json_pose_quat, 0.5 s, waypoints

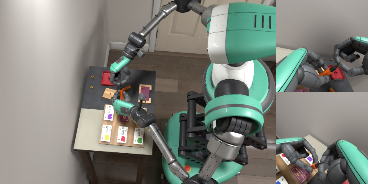R 503 -28 851, -17 48 -86, 90 44 7, 0, tips 18 36 106, 19 54 108, 7 44 68, -10 40 61, -21 40 55. L 497 0 821, 15 -87 -46, -98 -17 0, 10, tips 15 -31 126, 24 -57 126, 5 -56 126, -10 -43 57, -21 -39 54. Base. Camera 381 687 1988, 3 -52 -85, -99 -11 4
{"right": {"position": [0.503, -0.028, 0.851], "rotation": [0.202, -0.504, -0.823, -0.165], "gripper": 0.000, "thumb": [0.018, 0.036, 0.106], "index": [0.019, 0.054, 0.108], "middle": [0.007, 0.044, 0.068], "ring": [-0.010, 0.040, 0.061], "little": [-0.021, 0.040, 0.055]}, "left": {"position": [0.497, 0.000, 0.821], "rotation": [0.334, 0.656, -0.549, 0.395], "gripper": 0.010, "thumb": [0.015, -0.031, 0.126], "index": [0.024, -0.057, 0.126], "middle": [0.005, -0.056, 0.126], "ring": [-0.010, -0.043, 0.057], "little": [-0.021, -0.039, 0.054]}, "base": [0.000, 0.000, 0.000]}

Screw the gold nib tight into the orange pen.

{"right": {"position": [0.501, -0.028, 0.850], "rotation": [0.254, -0.808, -0.528, -0.063], "thumb": [0.019, 0.043, 0.103], "index": [0.020, 0.047, 0.105], "middle": [0.007, 0.044, 0.063], "ring": [-0.010, 0.041, 0.057], "little": [-0.021, 0.041, 0.052]}, "left": {"gripper": 0.000, "thumb": [0.017, -0.056, 0.117], "index": [0.021, -0.047, 0.122], "middle": [0.005, -0.044, 0.119], "ring": [-0.010, -0.042, 0.057]}}
